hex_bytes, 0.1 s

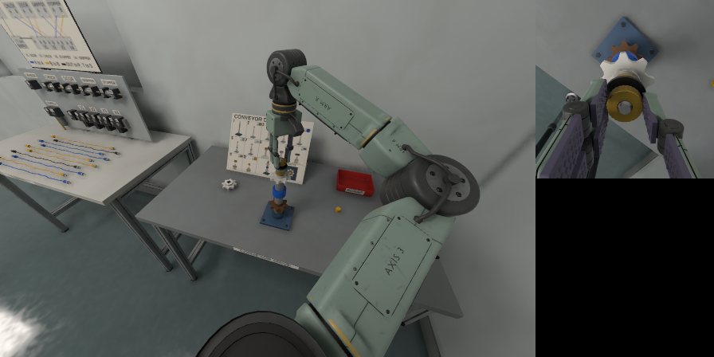R 42 315 472, 0 100 0, 91 0 41, 32. Base. Camera 604, 0 65 76, 100 0 0

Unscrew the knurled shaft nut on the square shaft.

8008008007FF805A53AA1800800800
